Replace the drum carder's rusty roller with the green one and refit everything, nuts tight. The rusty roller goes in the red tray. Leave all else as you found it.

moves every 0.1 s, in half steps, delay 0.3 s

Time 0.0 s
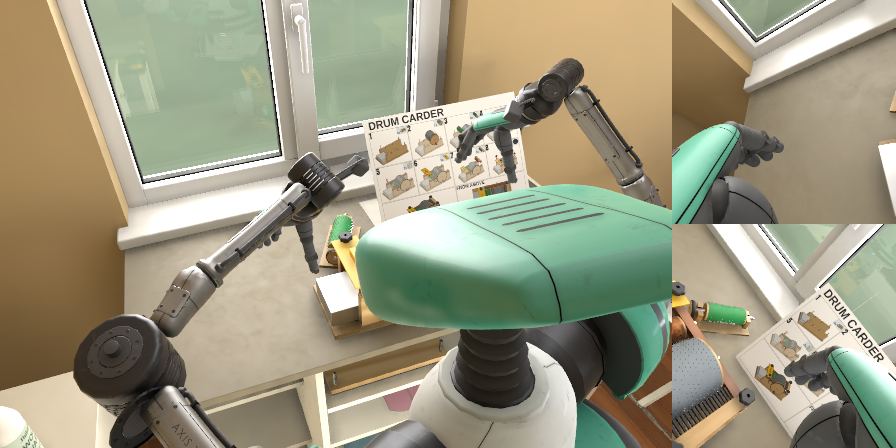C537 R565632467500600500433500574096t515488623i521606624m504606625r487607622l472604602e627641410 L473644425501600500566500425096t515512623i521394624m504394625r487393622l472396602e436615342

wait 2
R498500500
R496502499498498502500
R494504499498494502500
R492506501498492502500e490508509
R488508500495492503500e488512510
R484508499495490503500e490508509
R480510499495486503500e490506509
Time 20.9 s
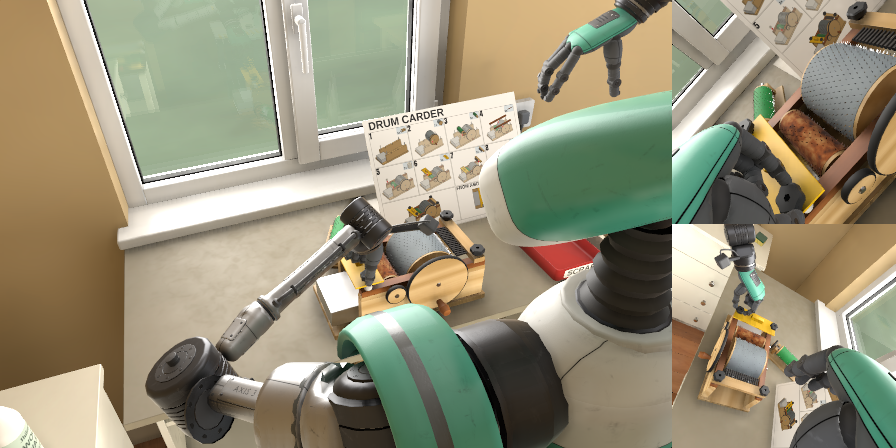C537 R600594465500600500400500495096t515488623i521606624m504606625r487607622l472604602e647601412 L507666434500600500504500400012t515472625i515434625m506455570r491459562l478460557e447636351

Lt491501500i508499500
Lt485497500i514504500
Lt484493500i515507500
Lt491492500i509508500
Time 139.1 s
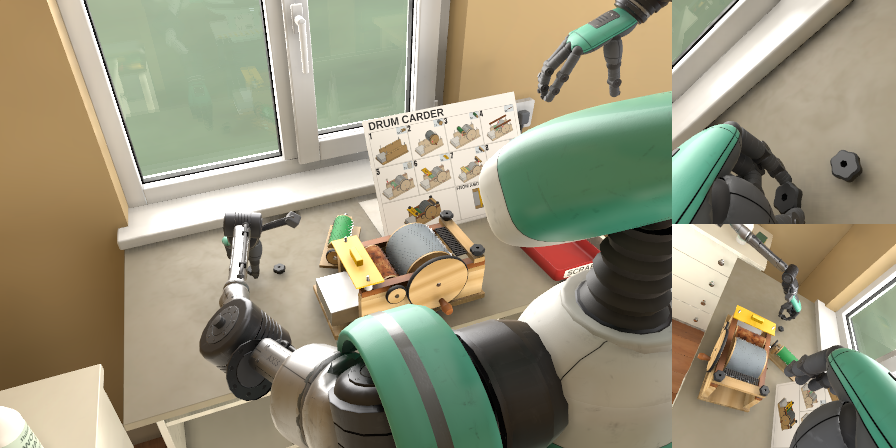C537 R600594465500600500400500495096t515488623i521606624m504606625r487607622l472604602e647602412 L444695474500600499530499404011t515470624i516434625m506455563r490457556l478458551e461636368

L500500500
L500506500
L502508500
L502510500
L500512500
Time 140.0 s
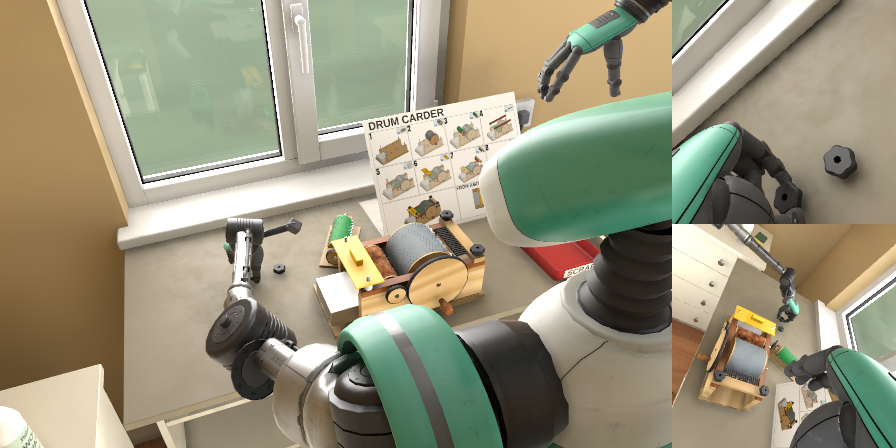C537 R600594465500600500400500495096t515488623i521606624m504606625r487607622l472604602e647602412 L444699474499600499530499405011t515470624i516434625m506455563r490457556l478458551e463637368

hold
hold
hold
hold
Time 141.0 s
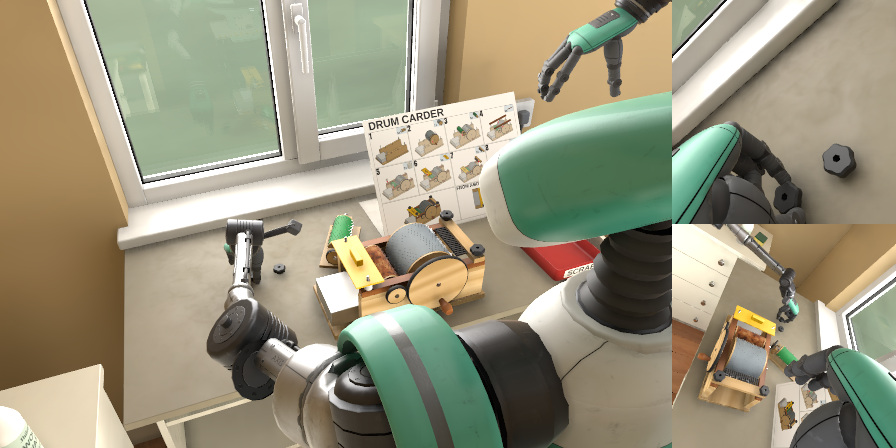C537 R600594465500600500400500495096t515488623i521606624m504606625r487607622l472604602e647602412 L444699474499600499530499405013t516472624i515432625m506455563r490457556l478458551e463637368

Lt500503500i500497500
Lt500504500m500501503r500501502l500501502
Lt500504500m500501507r500501503l500501503
Lm500502507r500502507l501502506
Lt500502500m500500506r500500505l501501504
Lm500500505r500500503l500500503
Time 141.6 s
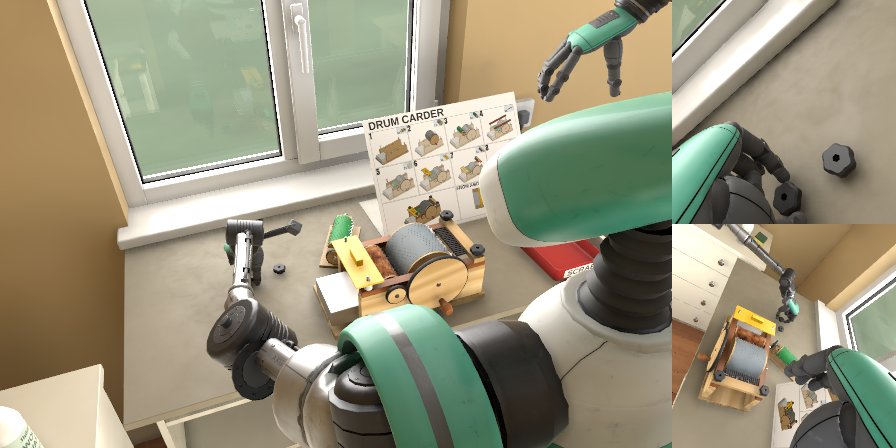C537 R600594465500600500400500495096t515488623i521606624m504606625r487607622l472604602e647602412 L444699474499600499530499405019t515476624i515429625m506456566r490458558l478459552e463637368

Li500499500m500500502r500500502l500500502
Lm500500502r500500502
Lr500500502
Lr500500502l501500501
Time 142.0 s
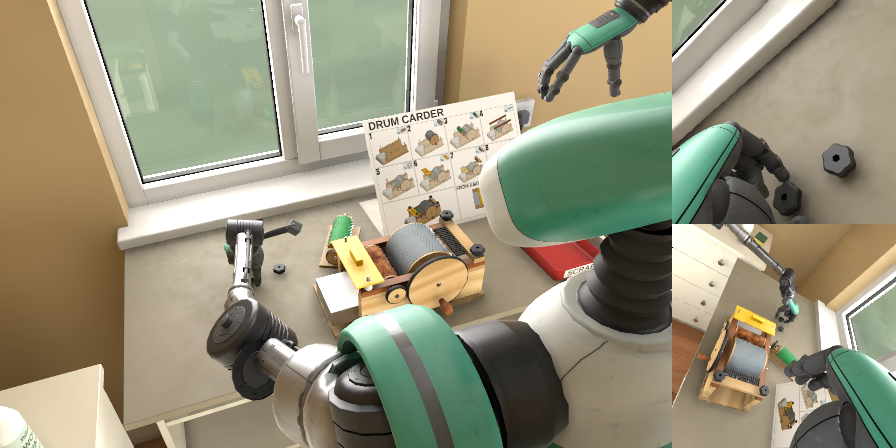C537 R600594465500600500400500495096t515488623i521606624m504606625r487607622l472604602e647602412 L444699474499600499530499405021t515478624i515428625m506457573r490459563l478460558e463637368

hold
L500496498t500504500i500497500r500501501
L500484498t500510500i500492500l500501501
L500468498
L509458496
L521456489
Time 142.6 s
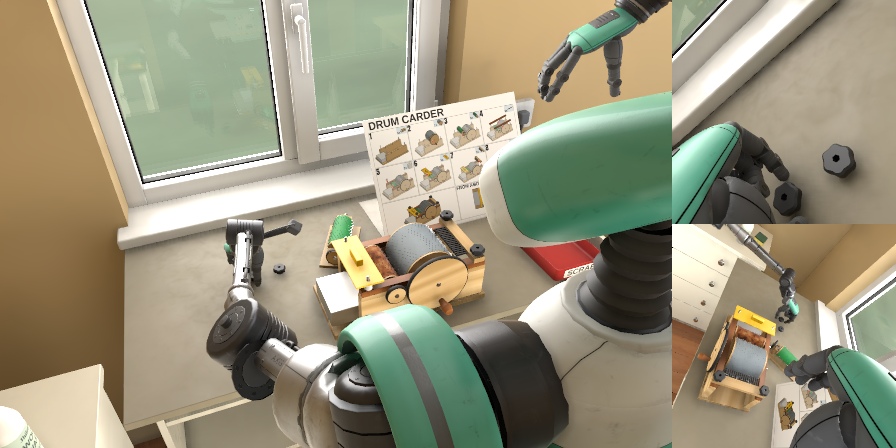C537 R600594465500600500400500495096t515488623i521606624m504606625r487607622l472604602e647602412 L444698474499600499530499404024t515480624i515425625m506457574r490459566l479460559e462637368

L542456480
L560454474
L574452468500500500500
L582452461
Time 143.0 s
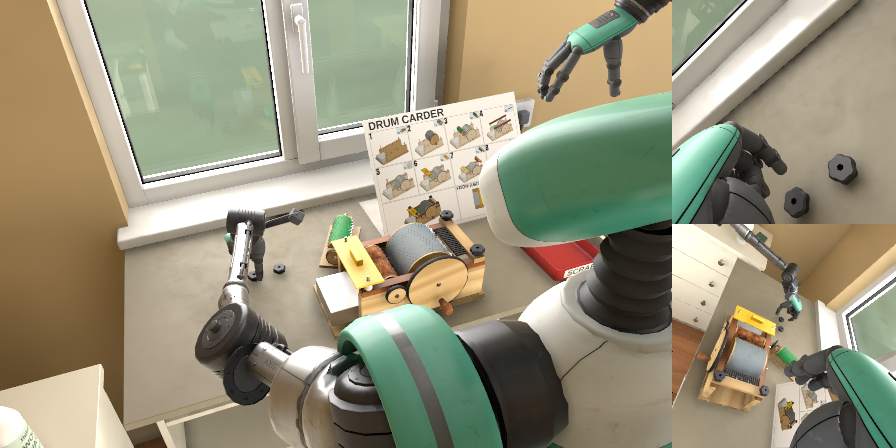C537 R600594465500600500400500495096t515488623i521606624m504606625r487607622l472604602e647602412 L448689472499600499530499405035t515488624i515419625m506457574r490460566l478461560e457636363

L587450460
L589452461e490496491
L588452463
L586450462
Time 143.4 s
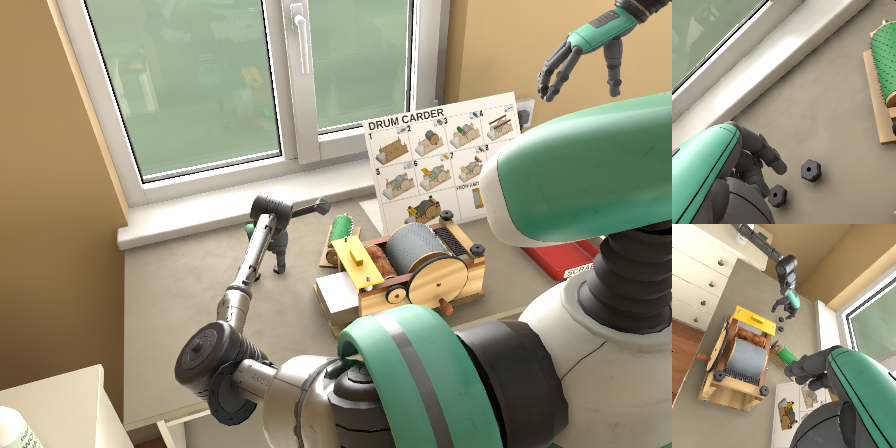C537 R600594465500600500400500495096t515488623i521606624m504606625r487607622l472604602e647602412 L464679465499600500530500405035t515488624i515419625m506457574r490460566l478461560e453638358

L586452462499500498500
L582454463
L572460469500500500500
L558468476
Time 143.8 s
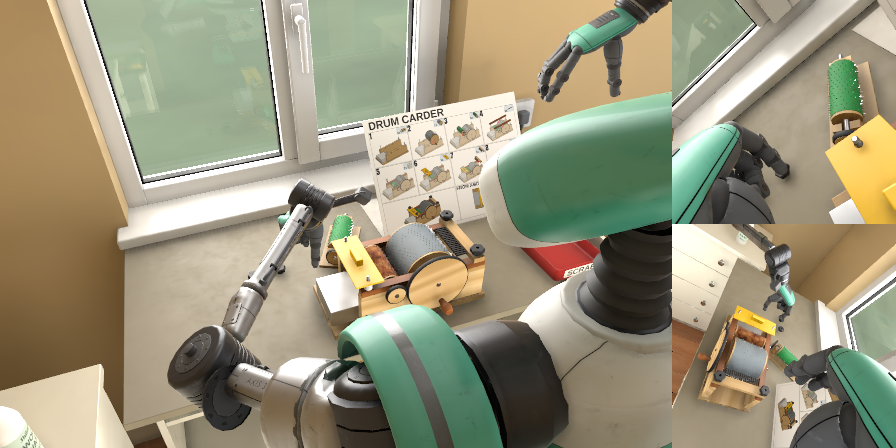C537 R600594465500600500400500495096t515488623i521606624m504606625r487607622l472604602e647602412 L485667455500600500530500405035t515488624i515419625m506457574r490460566l478461560e453638358

L542476482
L528484489
L514492493
hold
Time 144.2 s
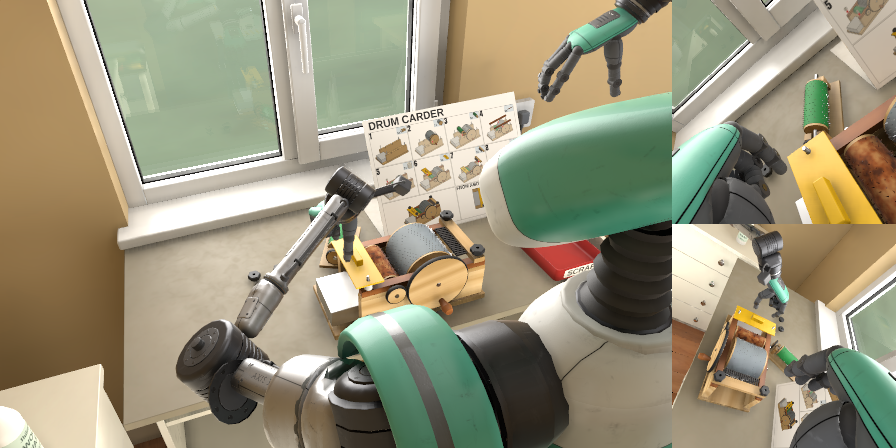C537 R600594465500600500400500495096t515488623i521606624m504606625r487607622l472604602e647602412 L497661450499600500530501405035t515488624i515419625m506457574r490460566l478461560e455637361

hold
hold
hold
hold
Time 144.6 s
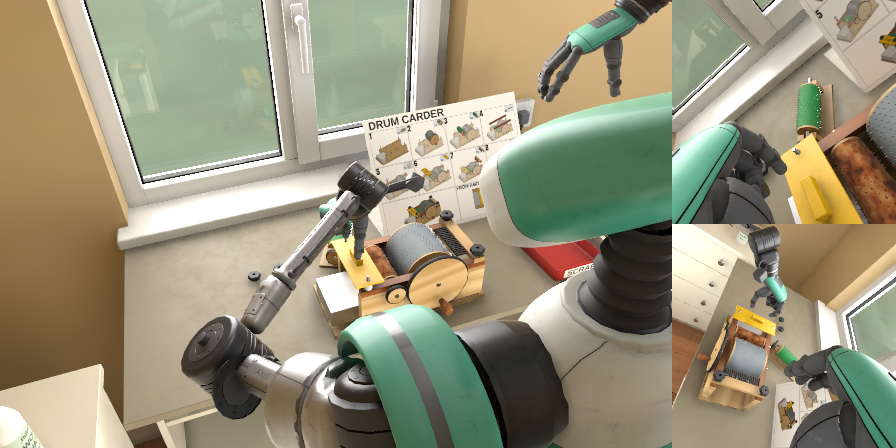C537 R600594465500600500400500495096t515488623i521606624m504606625r487607622l472604602e647602412 L500659448499600500530500405035t515488624i515419625m506457574r490460566l478461560e456637361

L501500502
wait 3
L510508501
L517516504
L515524504500498500500
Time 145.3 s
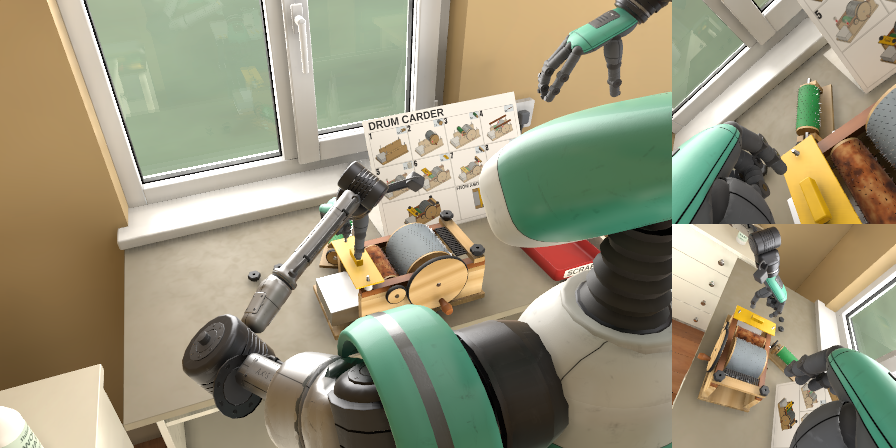C537 R600594465500600500400500495096t515488623i521606624m504606625r487607622l472604602e647602412 L500659449499600500530500405035t515488624i515419625m506457574r490460566l478461560e456637362

L508528502
L502528500
L500522498
hold
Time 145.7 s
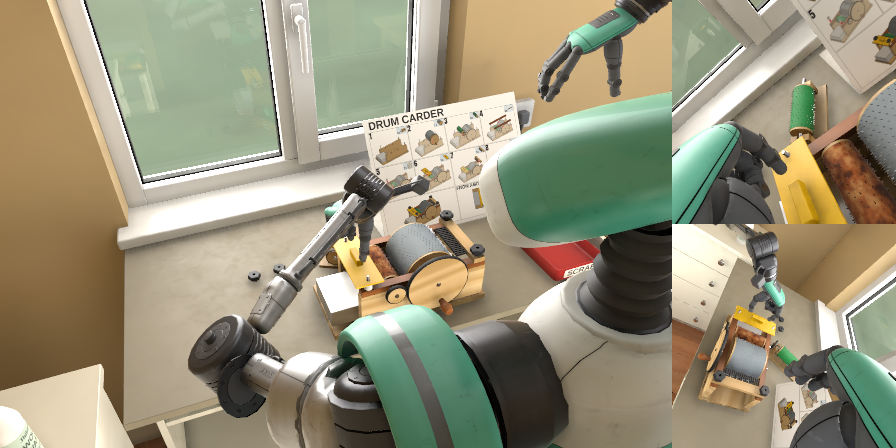C537 R600594465500600500400500495096t515488623i521606624m504606625r487607622l472604602e647602412 L503663449500600500531500405035t515488624i515419625m506457574r490460566l478461560e458639362

L500502500
hold
hold
Lt500496500i500503500
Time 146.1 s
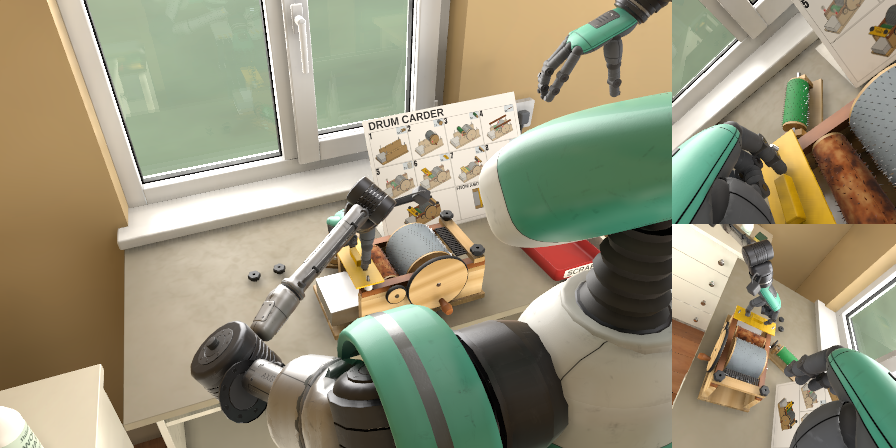C537 R600594465500600500400500495096t515488623i521606624m504606625r487607622l472604602e647602412 L503667449500600500531500405035t515488624i515419625m506457574r490460566l478461560e458641361

Lt500494500i500505500
hold
Lt500496500i500505500
Lt500496500
Li500499500
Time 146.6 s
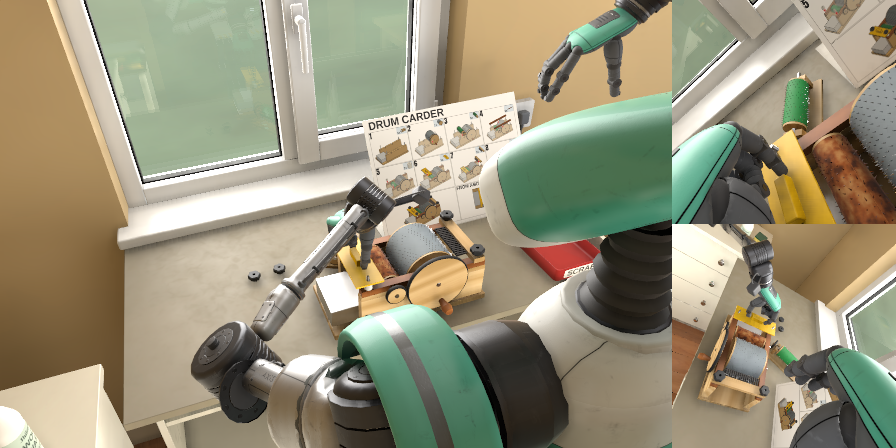C537 R600594465500600500400500495096t515488623i521606624m504606625r487607622l472604602e647602412 L503667450500600500531500405028t515483624i515423625m506457574r490460566l478461560e458641362

Lt500501500i499500500
Lt500495500i500507500m500500499l501500499
Lt500489498i501514498m500500497r500500497l501500497
Lt501484497i502518496
Lm500500497r500500497l501500497
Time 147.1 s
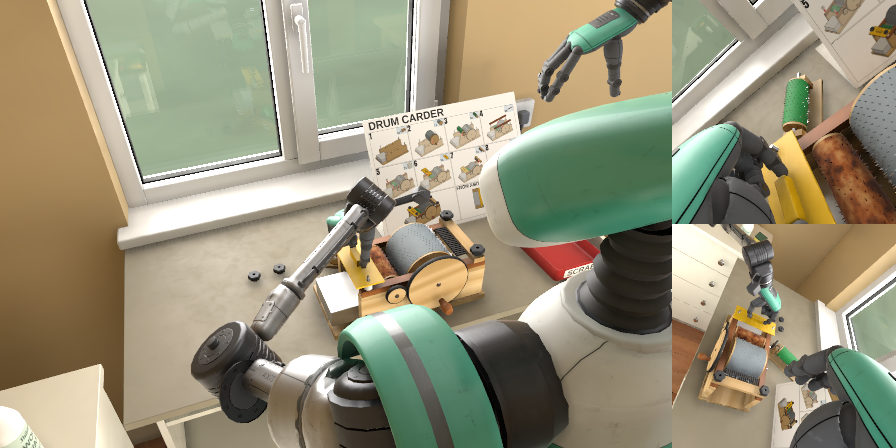C537 R600594465500600500400500495096t515488623i521606624m504606625r487607622l472604602e647602412 L503667450500600500531500405025t515481624i515424625m506457574r490460566l478461559e458641362

Lt501483496i502518496m500500497r500500497l501499497
Lt501483497m500500497
Lm500500497r500500497l500500498
Lm500500497r500499497l500500498
E502500
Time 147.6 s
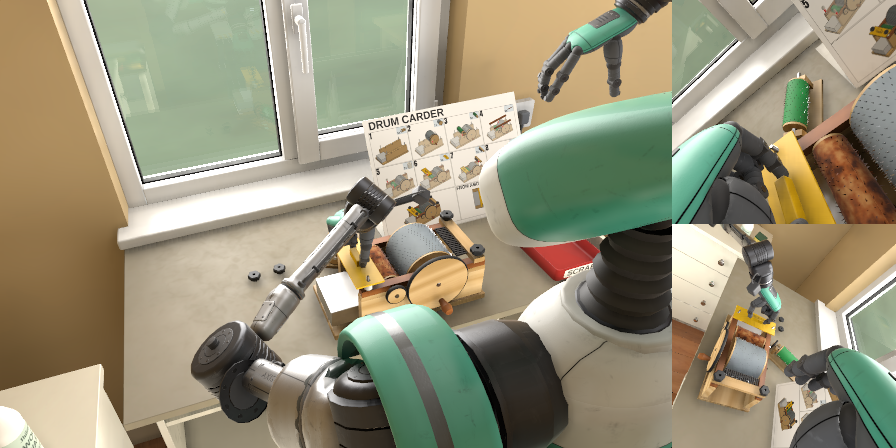C537 R600594465500600500400500495096t515488623i521606624m504606625r487607622l472604602e647602412 L503667450500600500531500405023t515480624i515426625m506457569r490460561l479461555e458641362

Lm500500497r500499498l500499498 E518497
E547491
E575486
Lm500499499r500499499l500499499 E589483
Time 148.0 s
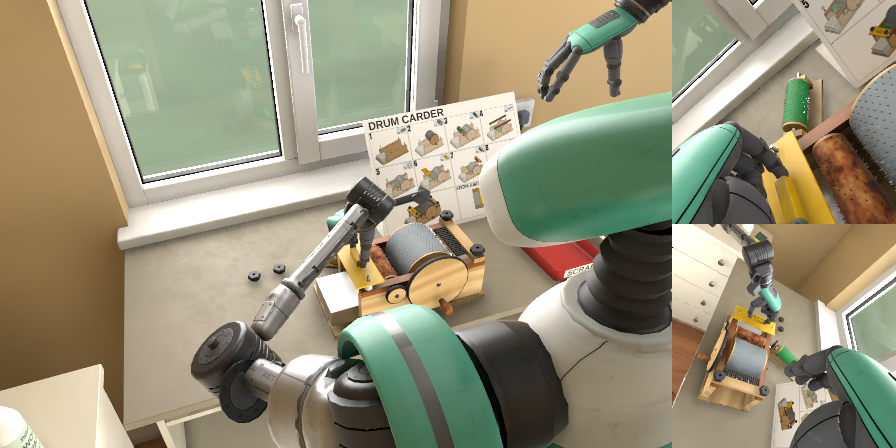C537 R600594465500600500400500495096t515488623i521606624m504606625r487607622l472604602e647602412 L503667450500600500531500405023t515480624i515426625m506457566r490459558l479460553e458641362

E581485
E553490
Lm500499499r500499499l500499500
hold
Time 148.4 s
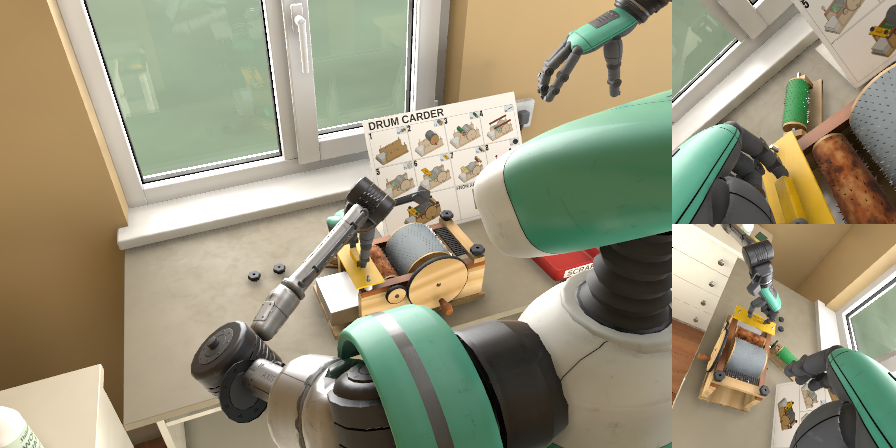C537 R600594465500600500400500495096t515488623i521606624m504606625r487607622l472604602e647602412 L503667450500600500531500405023t515480624i515426625m506456563r490459557l478459551e458641362

hold
hold
hold
hold
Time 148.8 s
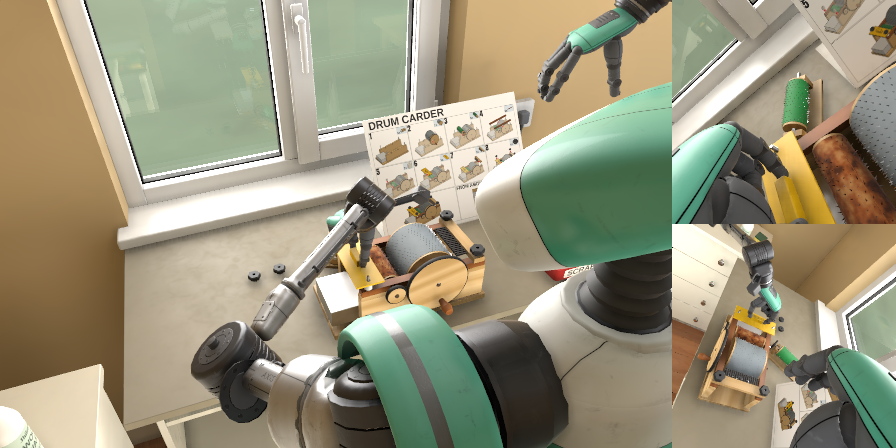C537 R600594465500600500400500495096t515488623i521606624m504606625r487607622l472604602e647602412 L503667450500600500531500405024t515480624i515426625m506455562r490458556l478458551e458641362

L500484497e495488503
L500468497
L497460497500504500500
L490462497500508500500
L472470493500514500500
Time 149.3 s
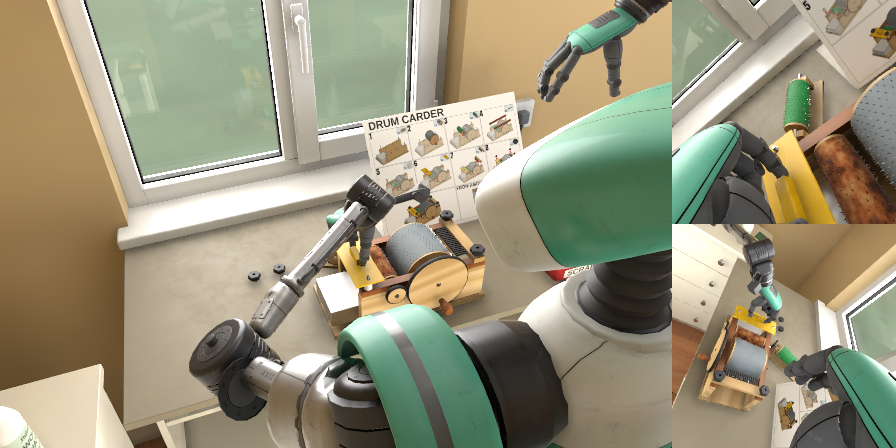C537 R600594465500600500400500495096t515488623i521606624m504606625r487607622l472604602e647602412 L503664450500600500531500405024t515479624i515426625m506455562r490458556l478458551e457639362

L453482487500522500500
L437492481498528499500
L426496480498532499500
L423496480500536500500
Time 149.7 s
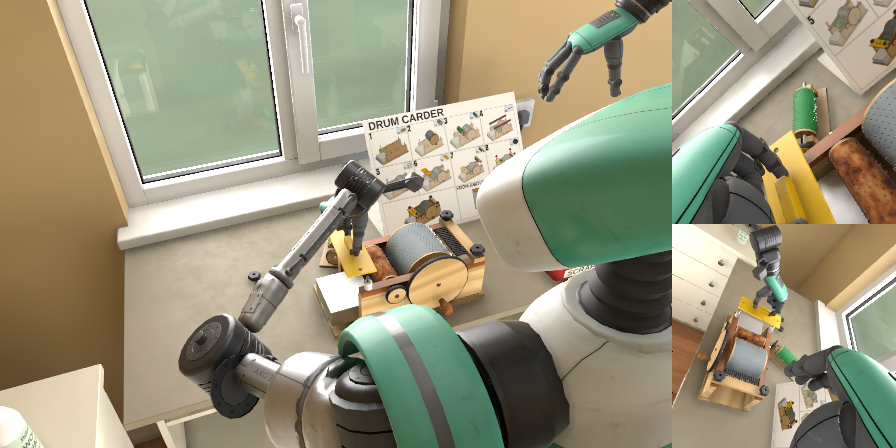C537 R601594465500600500400500495096t515488623i521606624m504606625r487607622l472604602e647602412 L497658448499600500520500402024t515480624i515426625m506455562r490458556l478458551e453636359

L423498477500536500500
L423498477500536500500
L421500479500536500500
L421506479498536499500
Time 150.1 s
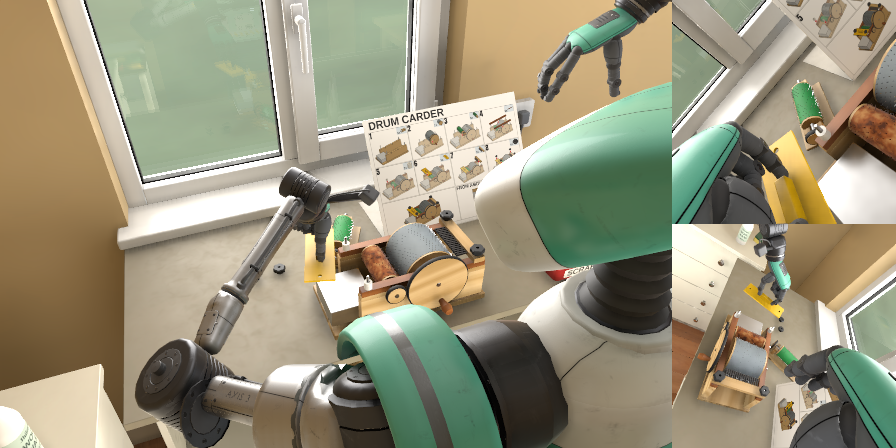C537 R600594465500600500400500495096t515488623i521606624m504606625r487607622l472604602e647602412 L481657443499600500494500400024t515480624i515426625m506455562r490458556l478458551e443633346

L424514478498536499500
L429524479500538500500
L431534479500538500500
L439546483500536500500
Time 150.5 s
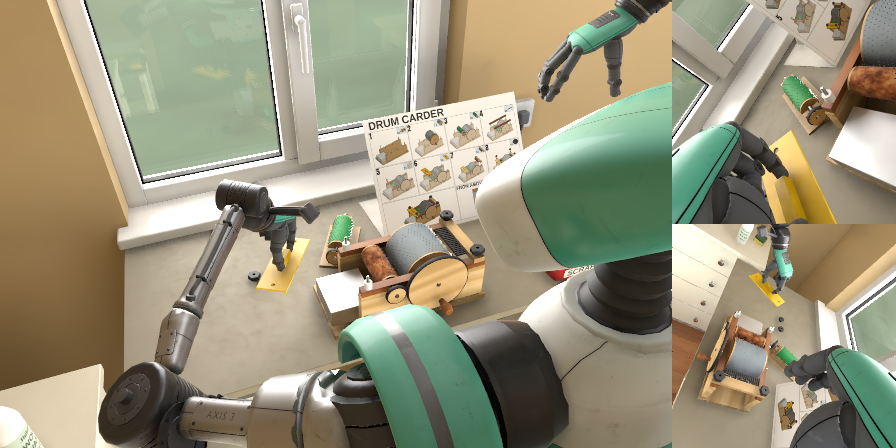C537 R600594465500600500400500495096t515488623i521606624m504606625r487607622l472604602e647602412 L464659439500600500467499405024t515480624i515426625m506455562r490458556l478458551e438631337

L449556486500536500500
L461566488499536502500
L469572490499536502500
L480576493499536502500e515516526
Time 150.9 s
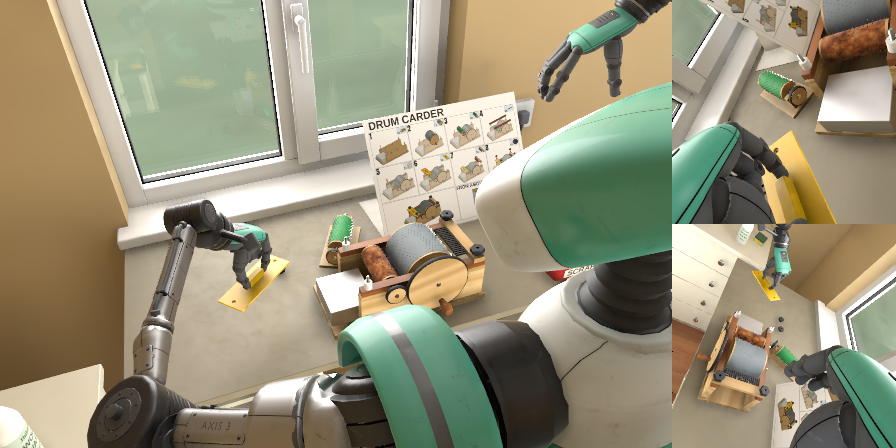C537 R600594465500600500400500495096t515488623i521606624m504606625r487607622l472604602e647602412 L451669435500600500443500418024t515480624i515426625m506455562r490458556l478458551e438632334

L485576496500536500500e517514530
L491568498500532500500
L497558497500524500500
L500542500500514503500
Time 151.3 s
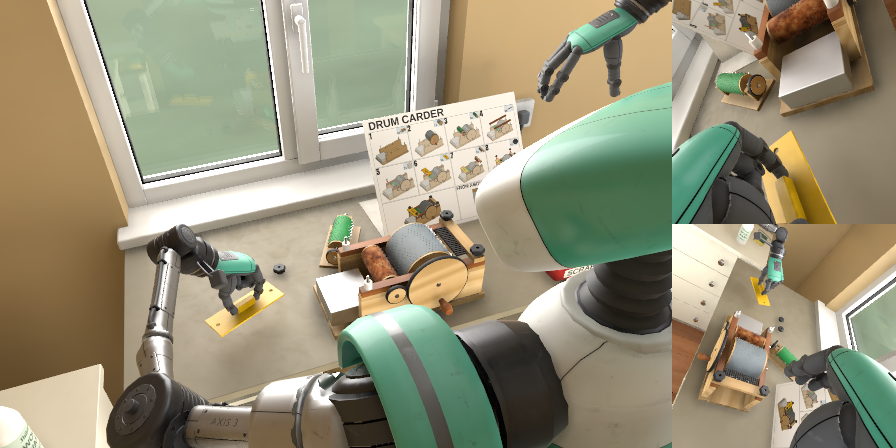C537 R600594465500600500400500495096t515488623i521606624m504606625r487607622l472604602e647602412 L445685434500600500423500436024t515480624i515426625m506455562r490458556l478458551e441636340

L500528500
hold
L501502498
hold
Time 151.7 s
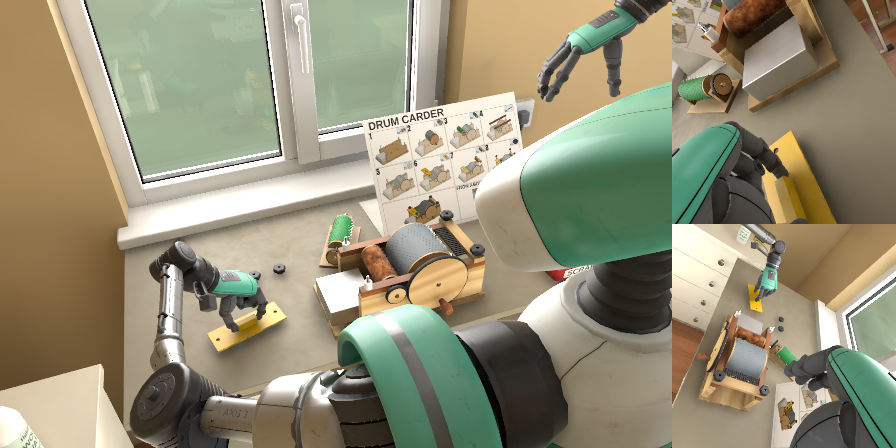C537 R600594465500600500400500495096t515488623i521606624m504606625r487607622l472604602e647602412 L445695434499600500416499446024t515480624i515426625m506455562r490458556l478458551e444639344

hold
hold
L500504500
L500508500
L500510500
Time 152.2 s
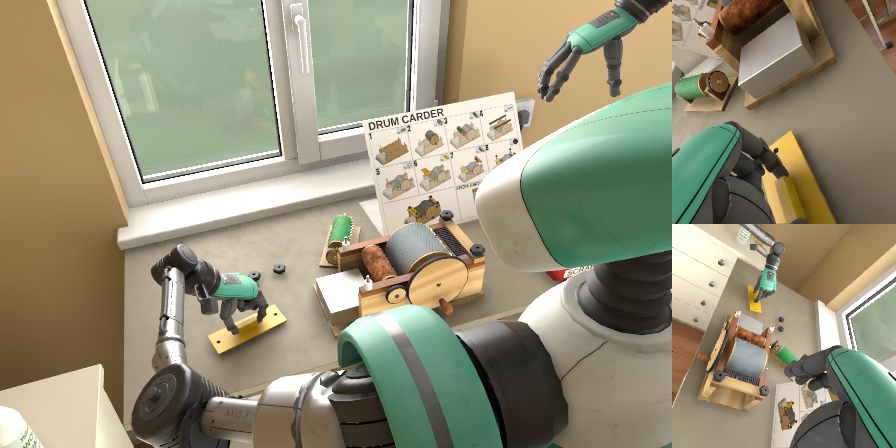C537 R600594465500600500400500495096t515488623i521606624m504606625r487607622l472604602e647602412 L445696434499600500416499446024t515480624i515426625m506455562r490458556l478458551e444639344

L500510500
L500510500
L500498500
hold
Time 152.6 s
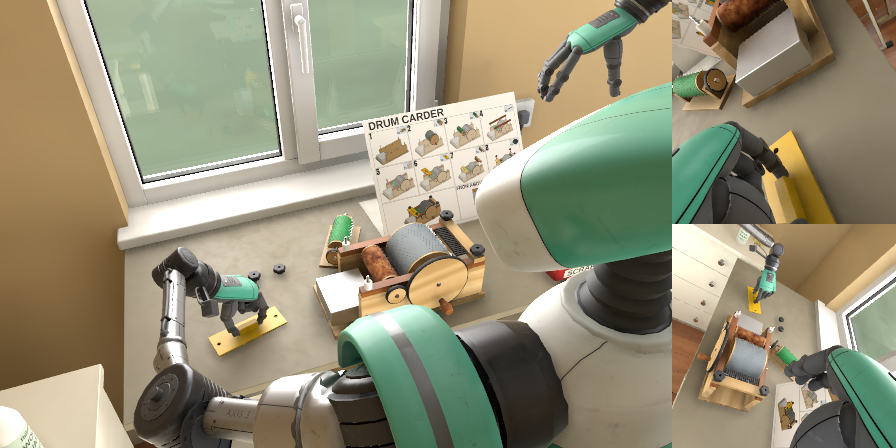C537 R600594465500600500400500495096t515488623i521606624m504606625r487607622l472604602e647602412 L445698434499600500416499446024t515480624i515426625m506455562r490458556l478458551e445639344

hold
hold
hold
hold
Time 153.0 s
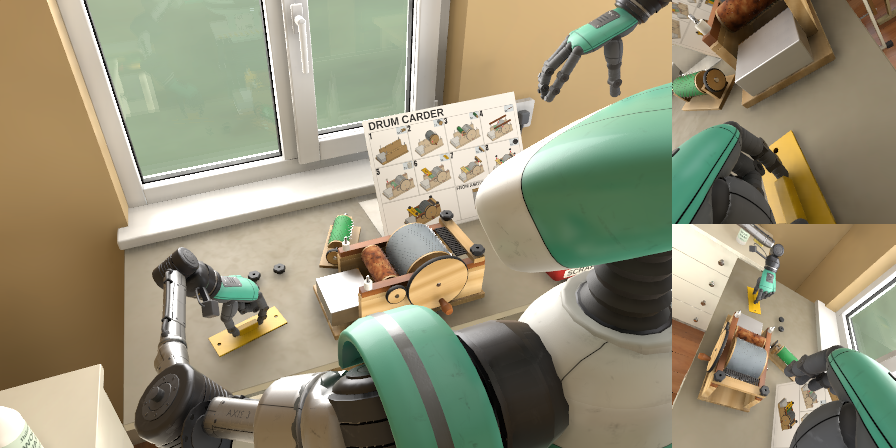C537 R600594465500600500400500495096t515488623i521606624m504606625r487607622l472604602e647602412 L445698434499600500416499446024t515480624i515427625m506455562r490458556l478458551e445639344

Lt501484496i502515497
Lt501493499i501507499
L500500497t500501500i500499500
Lt500501500
L500500500t500502500i500499500
Lt500502500i500498500
Lt500504500i500496500
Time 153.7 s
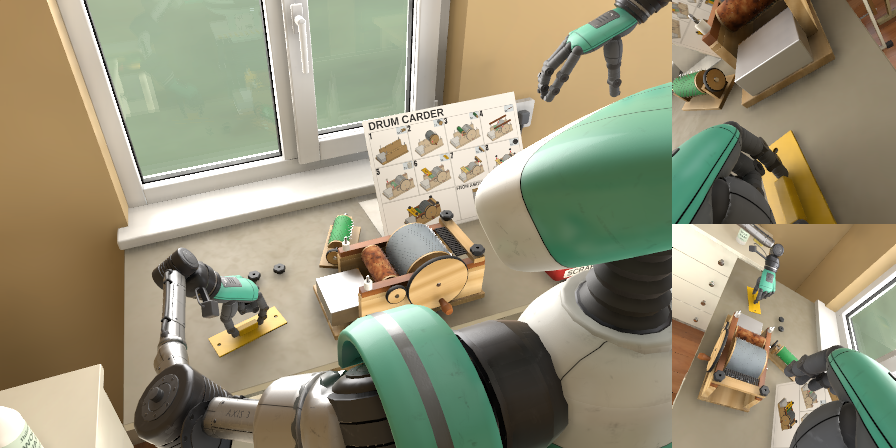C537 R600594465500600500400500495096t515488623i521606624m504606625r487607622l472604602e647602412 L445698434499600500416499446027t515482624i515425625m506455562r490458556l478458551e445639344

Lt500506500i500494500m500501505r500500503l501502502
Lt500504500i500496500m500502507r500501504l500501503
Lm500501508r500500505l500501504
Lm500500506r500501504l500501503
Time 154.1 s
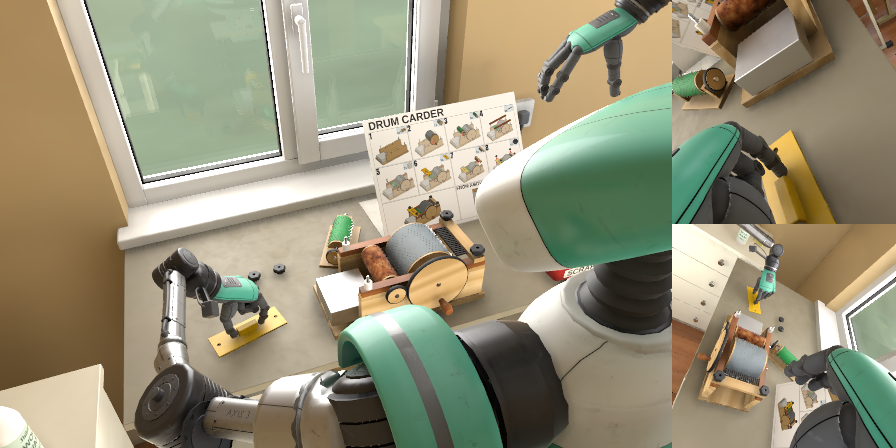C537 R600594465500600500400500495096t515488623i521606624m504606625r487607622l472604602e647602412 L445698434499600500416499446032t515486624i515421625m506455564r490458557l478458551e445639344

Lm500500504r499500503l501502504
Lm500500503
Lr500500502l501501503
Lr500500502
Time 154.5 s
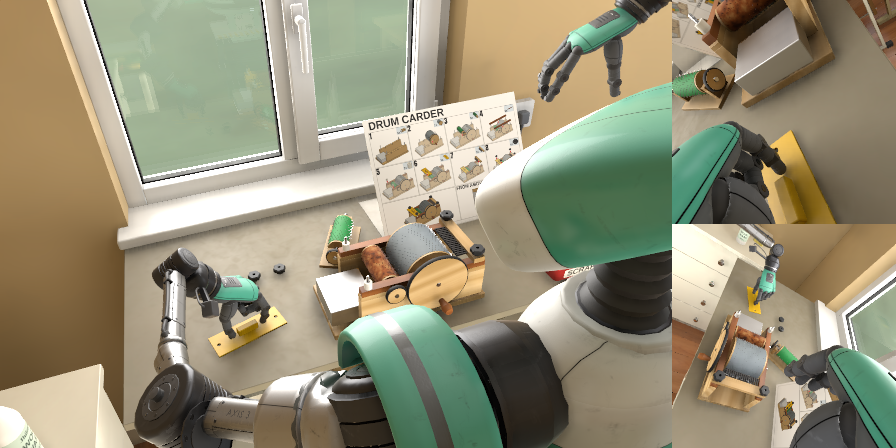C537 R600594465500600500400500495096t515488623i521606624m504606625r487607622l472604602e647602412 L445698434499600500416499446035t515488624i515419625m506457572r490459562l478461556e445639344

hold
Lr500501501
hold
L500492500r500501501
L500482500
L500478500
L501480498
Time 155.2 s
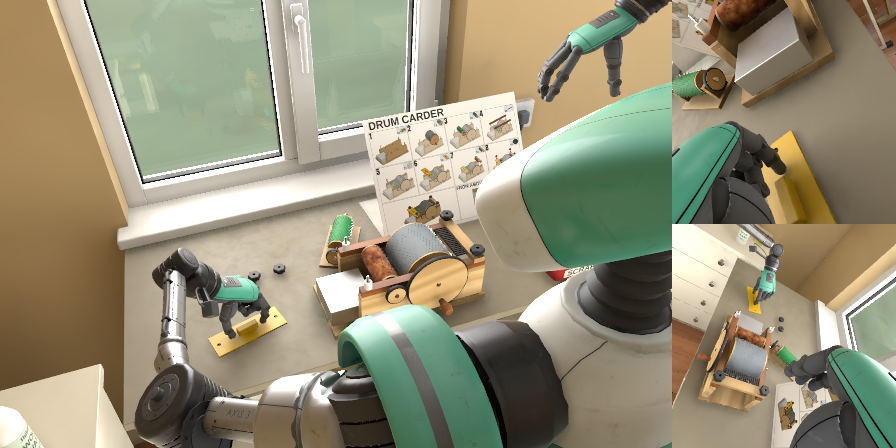C537 R600594465500600500400500495096t515488623i521606624m504606625r487607622l472604602e647602412 L445698434499600500416499446035t515488624i515419625m506457574r490459565l479462559e445639344

L501486498
hold
hold
hold
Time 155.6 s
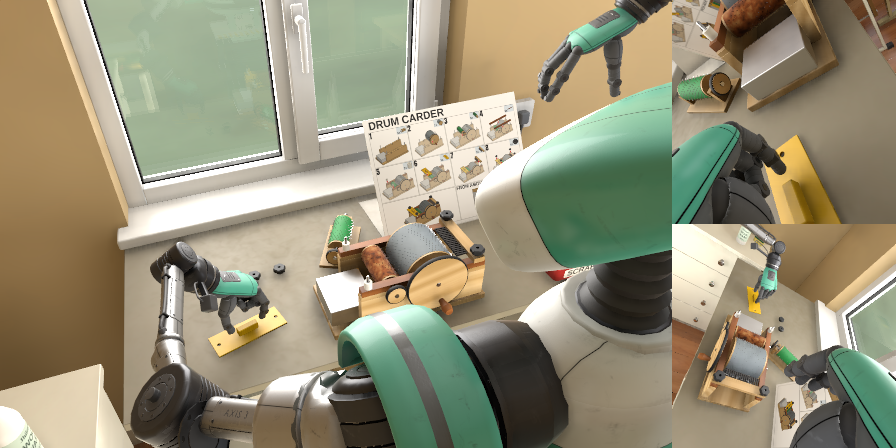C537 R600594465500600500400500495096t515488623i521606624m504606625r487607622l472604602e647602412 L445693434498600500416499446035t515488624i515419625m506457574r490460566l479462559e444638343

Lt500501500i501498501m500500502
Lt500507501i503491502m499498516
Lt500516501i505484501m498482538
Lt500521499i506480498m500451546
Lt500516497i506486497m501442531
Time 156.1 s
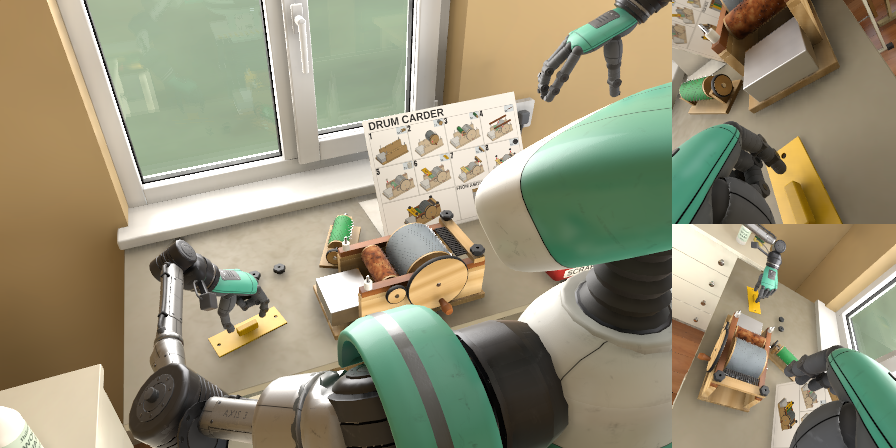C537 R600594465500600500400500495096t515488623i521606624m504606625r487607622l472604602e647602412 L445693434499600500416499446039t515490625i516415626m506457579r490460566l479462559e444638343

Lm502457511
Lt500503499i502497499m501480500
hold
Lm500498500
